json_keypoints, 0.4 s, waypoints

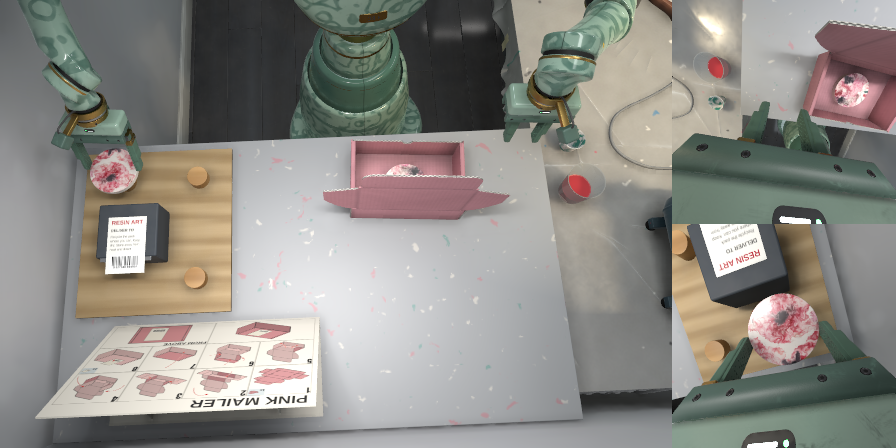R 359 -577 101, 40 -9 -91, -21 -98 0, 94. L 487 206 203, 13 -3 -99, -20 -98 0, 40. Base. Camera 820 -189 1086, -25 3 -97, 18 98 -1
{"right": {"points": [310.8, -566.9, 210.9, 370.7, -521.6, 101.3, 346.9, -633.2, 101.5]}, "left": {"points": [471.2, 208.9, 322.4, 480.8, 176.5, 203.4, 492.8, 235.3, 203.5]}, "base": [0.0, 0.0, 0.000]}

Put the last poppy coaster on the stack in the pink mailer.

{"right": {"points": [327.4, -473.2, 238.6, 386.1, -432.3, 129.1, 364.5, -534.3, 129.1]}, "left": {"points": [471.3, 209.2, 322.2, 480.9, 176.7, 203.2, 492.9, 235.5, 203.2]}}
